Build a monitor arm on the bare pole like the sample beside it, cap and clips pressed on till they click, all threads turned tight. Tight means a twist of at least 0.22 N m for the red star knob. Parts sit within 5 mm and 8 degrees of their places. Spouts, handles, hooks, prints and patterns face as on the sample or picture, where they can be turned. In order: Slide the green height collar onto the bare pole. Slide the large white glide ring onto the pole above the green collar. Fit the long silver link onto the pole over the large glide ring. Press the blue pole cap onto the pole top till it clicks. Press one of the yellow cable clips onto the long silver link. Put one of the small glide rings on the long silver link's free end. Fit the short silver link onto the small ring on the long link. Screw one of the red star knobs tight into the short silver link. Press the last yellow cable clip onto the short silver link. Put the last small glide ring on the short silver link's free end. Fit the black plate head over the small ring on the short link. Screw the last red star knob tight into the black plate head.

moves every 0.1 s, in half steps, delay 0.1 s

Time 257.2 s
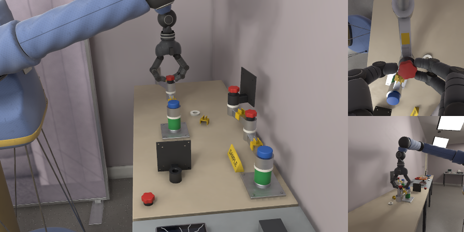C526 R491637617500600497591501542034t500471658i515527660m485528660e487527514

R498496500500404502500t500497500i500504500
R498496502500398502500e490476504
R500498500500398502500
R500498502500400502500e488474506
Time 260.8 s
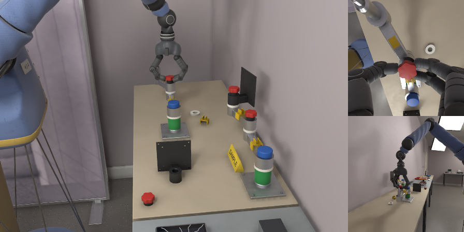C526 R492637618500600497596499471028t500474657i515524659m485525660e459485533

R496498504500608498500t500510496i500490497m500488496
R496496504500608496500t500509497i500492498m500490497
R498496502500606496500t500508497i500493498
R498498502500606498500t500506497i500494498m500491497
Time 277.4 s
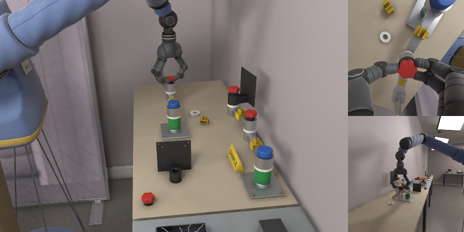C526 R492638618500600498408499462027t500475658i515525660m485523660e478508519

R496496500500558498500t500518491i500483493m500483492
R498496500500556498500
R498496500500556500500e510518496
R498498500500556500500i500484492
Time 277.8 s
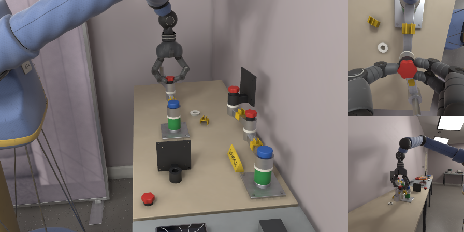C526 R492638618500600497400500502027t500475658i515525660m485523660e480512518

R496496500500556498500m500484492
R496496500500556498500t500517491
R496496500500556500500
R498496500500556500500e508518496
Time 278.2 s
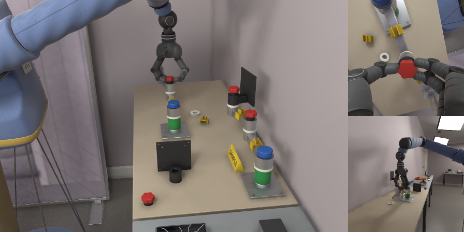C526 R492638617500600497409501542027t500475658i515525660m485523660e482516516

R498496500500556498500
R496496500500556498500e496492502
R496496500500556500500e492484504
R496496500500556500500
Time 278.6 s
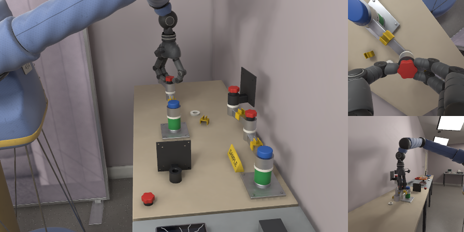C526 R492638617500600497434502575027t500475658i515525660m485523660e481515517

R496496500500558498500
R498496500500558498500e510518494
R496496502500556498500e500498500
R496496502500556498500e492484504
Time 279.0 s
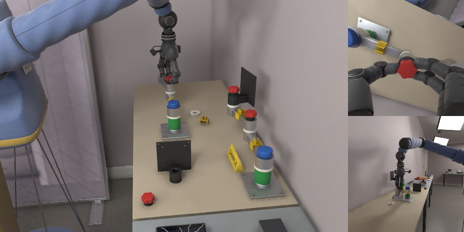C526 R492638617500600497469503595027t500475658i515525660m485523660e482517516

R494496502500556498500
R496496502500556500500e506512496
R496496502502558500500
R496496502500558498500e504508496
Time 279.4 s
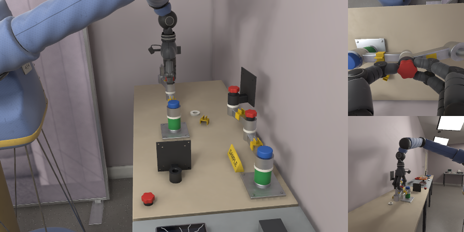C526 R492638617500600497509503600027t500475658i515525660m485523660e482517516

R494496502500558498500e494488506
R494496502500552498500e494486506
R494496502500540498500
R496496502500528500500
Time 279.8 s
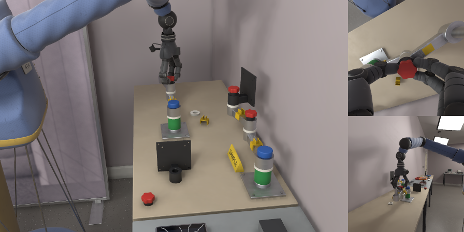C526 R492638617500600497543502590027t500475658i515524660m485524660e481515516

R498498500500498500500
hold
hold
hold
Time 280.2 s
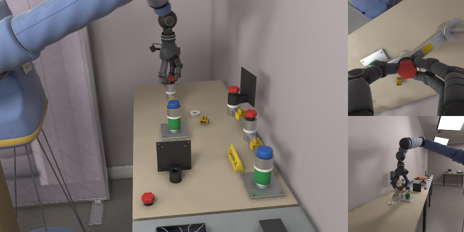C526 R492638617500600497541503591027t500475658i515524660m485524660e482515516

hold
Rt500515493i500487494m500485493
Rt500506498i500494498m500493498
Rt500499500i500501500m500500501
Rt500498500i500502500m500501500
Rt500497499i500503499m500502499
Rt500496500i500503499m500503499
Rt500495500i500505499m500506499
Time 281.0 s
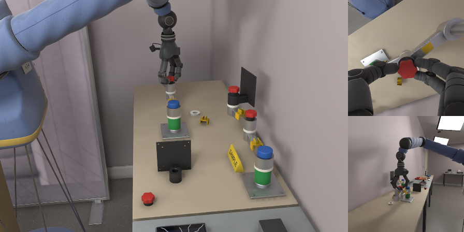C526 R492638617500600497542502591032t500472658i515527660m485526661e482515516

R498496502m500506500
R498480502i500502500m500504499
R500462500m500501500
R510448494500496500500m500499500e486470490
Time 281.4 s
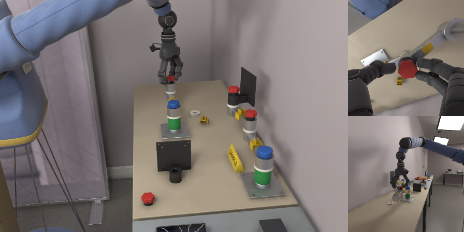C526 R492637617500600497542503591041t500468658i515531660m485532660e481515516

R522446486500490500500
R538464475500472500500
R551490465500452502500t500505500i500496500m500496500
R559510461500438502500m500495500e498494478
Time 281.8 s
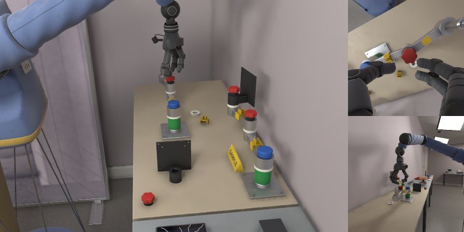C526 R498628612500600497528502596041t500467658i515531660m485531660e478508511

R559520463500432500500i500495500m500495500e498496480
R555524463502430500500t500503500i500495500m500495500e500500482
R553526463502430500500e500502484
R553528463500430500500t500502500
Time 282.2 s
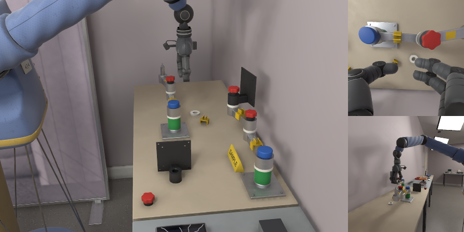C526 R511632604499600498479501598030t500473658i515525660m485525660e478507506

R551534467500430498500t500499500
R544544471502430498500t500504498i500496498m500495498
R540550473502430498500t500501500i500499500m500499500
R534558477500430500500t500505499i500496499m500496499e522542494
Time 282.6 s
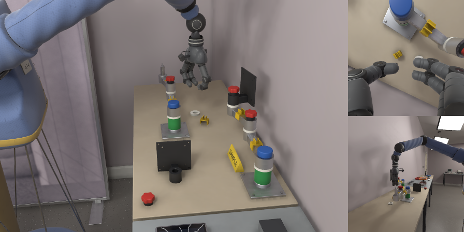C526 R521641597500600499434500575025t500475657i515522659m485522659e479509505

R526564482500432500500t500500501i500502501m500502501e526552494
R518574486502448498500t500499501e534574487
R512578490502468498500e532572490
R504566496500486498500i500501501e524556500
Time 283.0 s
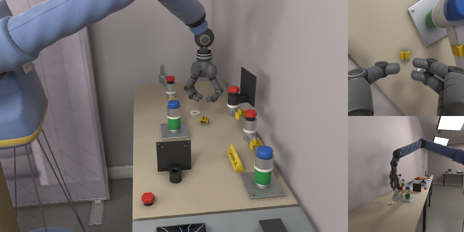C526 R527656593499600500409499541025t500476658i515523659m485523660e485522503

R498544502
R496518504
R496504502
hold
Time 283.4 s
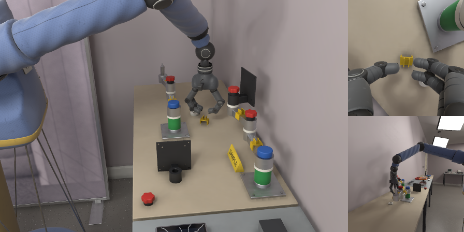C526 R528664593500600500407500538026t500475658i515524660m485523660e487526504

hold
R500516502
R500532504t500505500i500496500m500496500
R498538504t500506500i500495500m500495500
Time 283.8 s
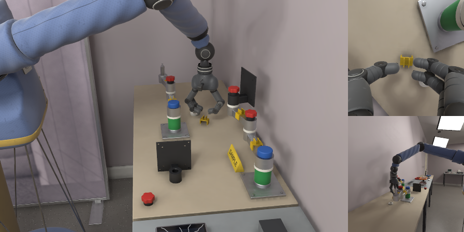C526 R528665593500600500407500538026t500475658i515524660m485523660e487527504

R498530504i500495500
R496516502t500503500i500495500m500495500
Rt500502500i500495500m500495500
R498500500t500502500i500501500m500495500
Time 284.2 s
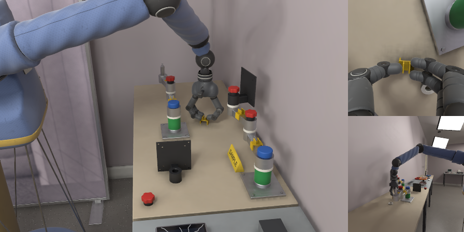C526 R528672593500600500407500538014t500481658i515517660m485517660e489531505

Rt500501499i500499499m500499499
Rt500506496i500494497m500495497
Rt500511493i500489495m500491495
Rt500513493i500488495m500489495
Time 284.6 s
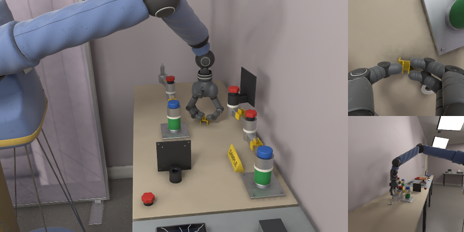C526 R528672593500600500407500538011t500482657i515516659m485515659e489532505

Rt500513493i500488495m500489495
R498494502m500489495
R498480502
R498460502t500513493e492478498
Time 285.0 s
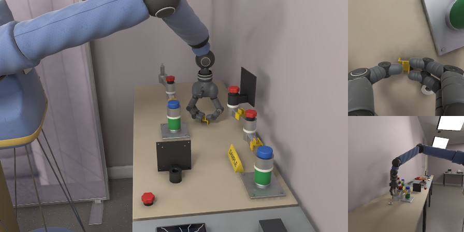C526 R528672593500600500407500538010t500483657i515515659m485515659e488531505

R496430500e486460494
R496408502e480450492
R498392502e476444492
R496390502e474442496
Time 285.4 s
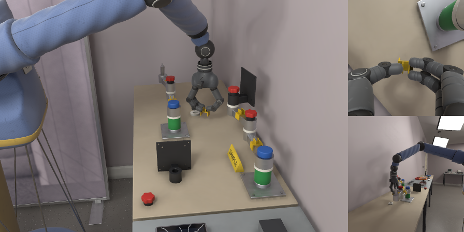C526 R528657593501600500407500538010t500483657i515515659m485515659e484520502

R490390510498490502500e472438504
R480394520498480502500e470438516
R463404535496472500500
R449418549496468500500
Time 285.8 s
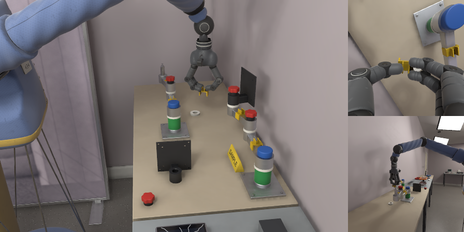C526 R525635595500600500404500529010t500483657i515515659m485515659e477506504

R435440561496464500500
R427458569498464500500
R421474575498464500500e477472562
R421482577496464502500
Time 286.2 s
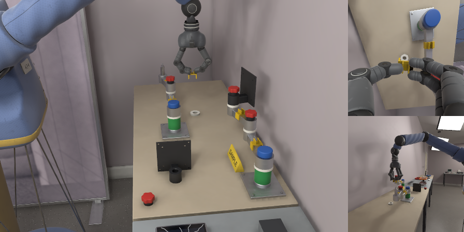C526 R512623608501600498400501504010t500483657i515515659m485515659e471497515

R419486579496466502500
R421490577498466502500
R427502567498470502500
R437518557498474502500e491504558
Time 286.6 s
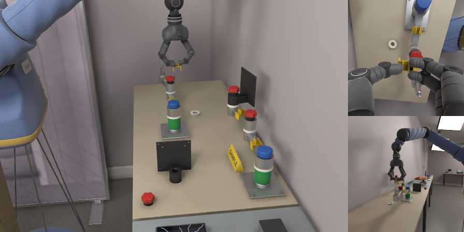C526 R496621624501600496402500478010t500483657i515515659m485515659e467494529

R455542541500484500500e503518546
R474554526e516530530
R488548512
R496530504
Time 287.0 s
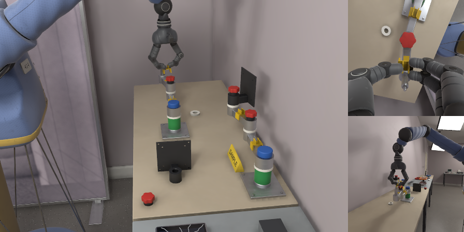C526 R488630632501600495405500469010t500483657i515515659m485515659e468498536

R498514500
R496502500
hold
hold
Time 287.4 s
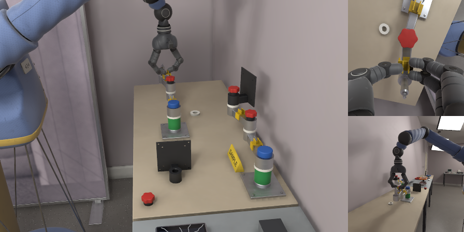C526 R487633632501600495405500469010t500483657i515515659m485515659e469499536

R498504500502500504500
R498512500502502506500
R498516500502502504500
R498516500
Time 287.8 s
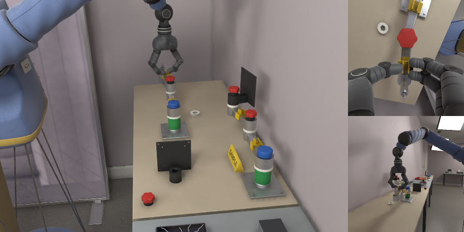C526 R487635632498600496405497470010t500483657i515515659m485515659e471501535

R498514500t500512494i500488494m500488494
R496514502
R496516502
R498516502
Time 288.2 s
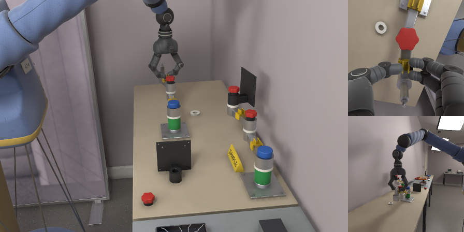C526 R487639631498600497405497470010t500483657i515515659m485515660e472504535

R498516500
R498516500
R496518500
R496522500
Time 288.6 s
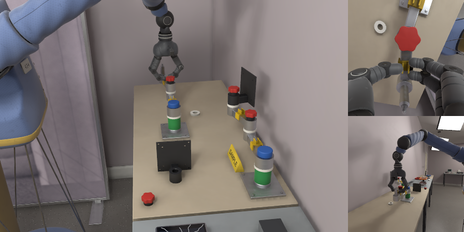C526 R487641631499600497405498470010t500483657i515515659m485515659e473505536

R498522500t500513493i500489495
hold
hold
hold
R496524500
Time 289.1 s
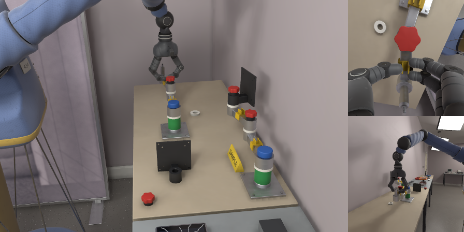C526 R487641632499600497405498470010t500482656i515515658m485515658e473505536

R496528500
R496532500
R498534498
hold
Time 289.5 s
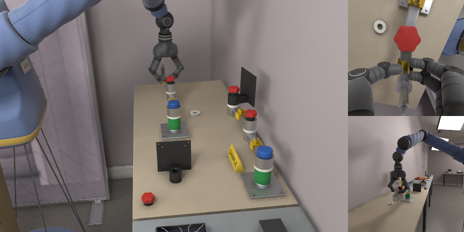C526 R487642632499600497405498470010t500482655i515515657m485514658e473506536

hold
R496522498t500516493i500487495m500487495
R496512498t500519492i500485494m500485494e500504502
R496506500t500519491i500484493m500484493
R496502500t500514493i500488495m500488495
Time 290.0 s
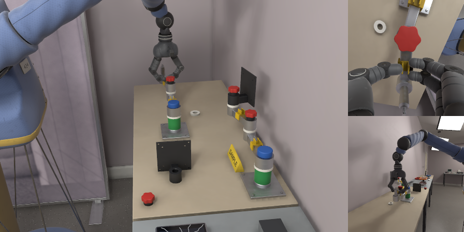C526 R488641632499600497405498470010t500483656i515515658m485515658e473505536

R496502500t500504497i500495498m500495498
Rt500498499i500500499m500500499
Rt500497499i500502499m500502499
R496502500t500496500i500504500m500504500
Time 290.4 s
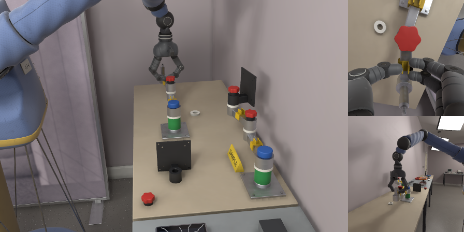C526 R488641632499600497405498470012t500481655i515516658m485515658e473505536

Rt500496500i500505500m500505500
Rt500493503i500508502m500508502
Rt500493504i500509503m500509503
R496498500t500493504i500509503m500509503
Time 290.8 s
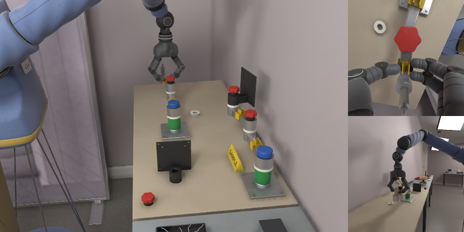C526 R488641631498600497405498470023t500476656i515521658m485521658e473505536

R496484500t500493504i500507503m500508503
R500468500t500494504i500504502m500504502
R512444496500498500500t500499501i500499500m500499500
R528432488500494500500t500498499i500502499m500502499
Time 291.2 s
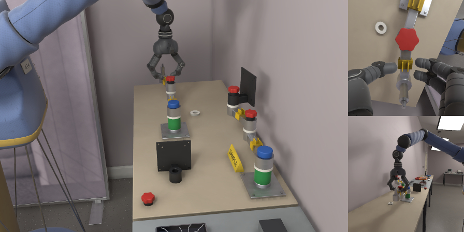C526 R489635631498600497405498470035t500470660i515528661m485528661e471501534

R550440477500482500500t500497498i500504499m500504499e482466480
R570462469502472500500t500497499e488476482
R585482465502466500500t500498500
R587500463502464498500
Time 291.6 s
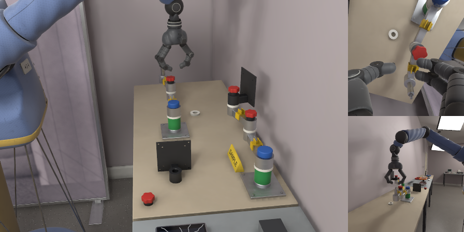C526 R502626625498600498412497453041t500467658i515531660m485531660e468496529

R579526465502464498500
R564548471502464498500
R544572481502464498500e534552501
R526588488502464498500e542568499
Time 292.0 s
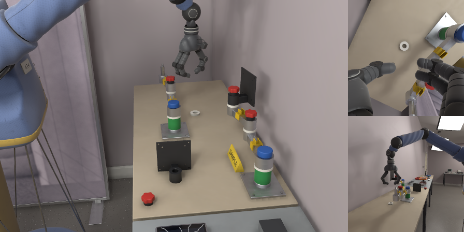C526 R516634619499600499425498434042t500467659i515532660m485531660e470498528

R512598496502466498500e550584495
R504600498502472496500e548588495
R498598500502484496500
R496592502500494498500
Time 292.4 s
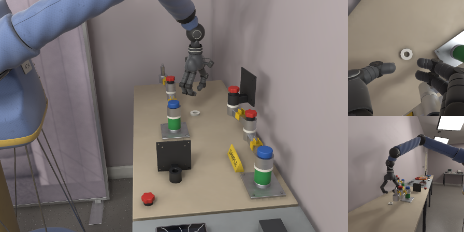C526 R519657617500600500442500418042t500467659i515532660m485531660e481517527

R496570502
R496546502e520548502
R496520502e516536494
R498504500e508520496
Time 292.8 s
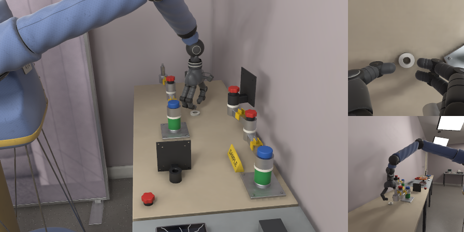C526 R519668618500600500443500418042t500467659i515532660m485531660e485526527

Re502506500
hold
R498500502
R498512502
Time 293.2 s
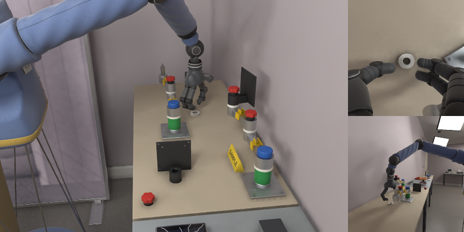C526 R519668617500600500443500418042t500467659i515532660m485531660e485526527

R498522502
R498530502
R498532502
R498528502
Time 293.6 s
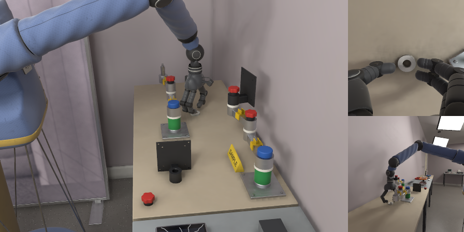C526 R519674618500600500443500418042t500467659i515532660m485531660e486529528

R498518502t500506500i500496500m500496500
R498506500t500507500i500495500m500495500
R496500500
Rt500499500i500501500m500499500
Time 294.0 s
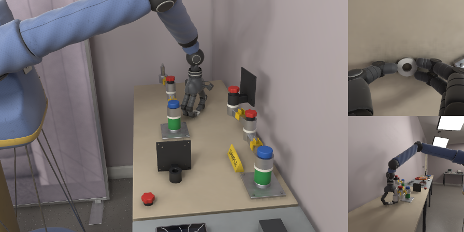C526 R519677617500600500443500418035t500471659i515529660m485529660e487532529

Rt500502498i500498499m500498499
Rt500505497i500495498m500495498
Rt500508496i500493497m500494497
Ri500494498
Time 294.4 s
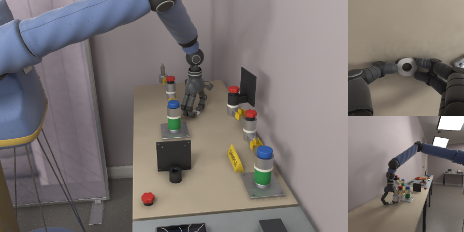C526 R519677618500600500443500418034t500472658i515528660m485528660e487532529

Ri500493498m500494498
Rt500507498
hold
R498498502
R498492502
R498480502
R498462500t500508497i500492497m500493498
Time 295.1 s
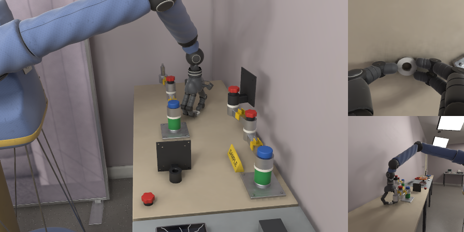C526 R519676618500600500443500418034t500472658i515528660m485527660e486531528

R498442500
R498418502e484454492
R496400504e478442492
R494388504e474436492
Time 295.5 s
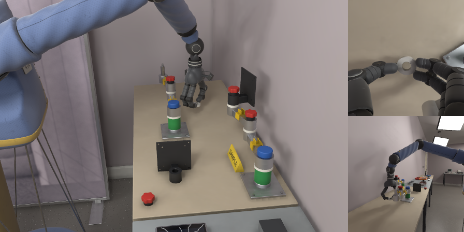C526 R519660618500600500442500418033t500471659i515528660m485526660e483521526

R492388506e472440494
R484392514e470442504
R470396524
R453406537498500500500
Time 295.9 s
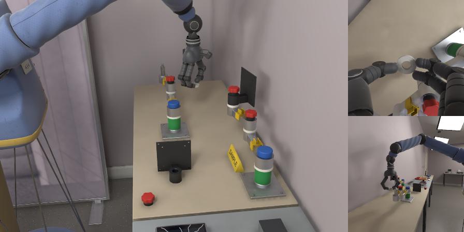C526 R516638620500600500442500418033t500471659i515528660m485525659e476507524

R441420549496500500500
R429436559
R423448565
R419460565498500502500t500509496m500497499
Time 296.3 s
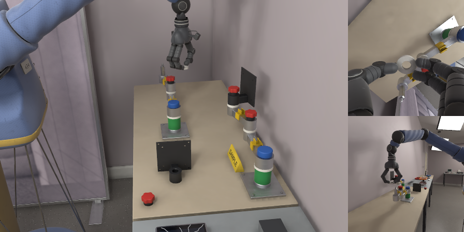C526 R502623631501600499442499418033t500471659i515528660m485525659e470499532

R419464565e473482558
R423470563498500500500
R433478555
R451502539
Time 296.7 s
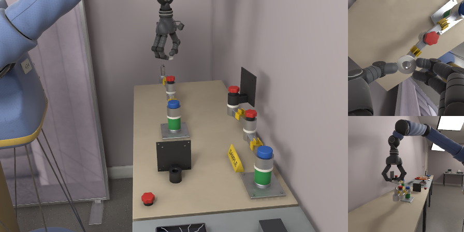C526 R487617644501600497442498418032t500472659i515528660m485525660e464495542

R472524524
R488532512
R494526504500500502500
R496514500
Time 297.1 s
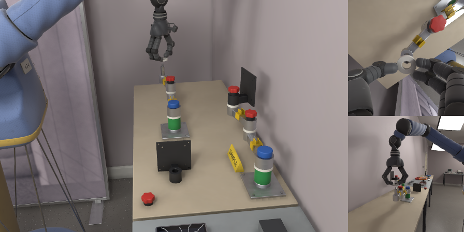C526 R483623647500600497442498418032t500472659i515528660m485525660e465498546

hold
hold
hold
Ri500492497m500495498
